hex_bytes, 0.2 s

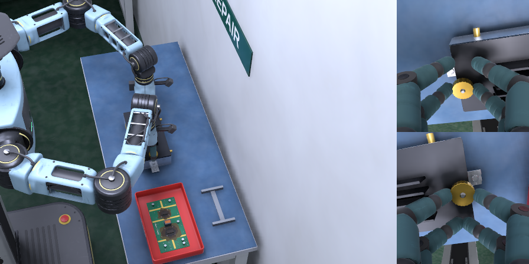R -112 1484 1152, 0 100 0, 11 0 -99, 20, tips 19 -18 130, 19 18 131, -19 6 127, -19 -6 127. L -128 1485 1345, 0 100 0, 12 0 -99, 17, tips 19 17 131, 19 -17 131, -19 -19 132, -19 19 131. Base. Camera 2349, 2 77 64, 100 -3 0

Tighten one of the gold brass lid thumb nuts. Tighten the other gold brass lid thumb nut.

800800800800800800F3B8027F380D80081780D80080D8018007ED806800800800800800800D7380080080080080080080080D8008007F3800800800800
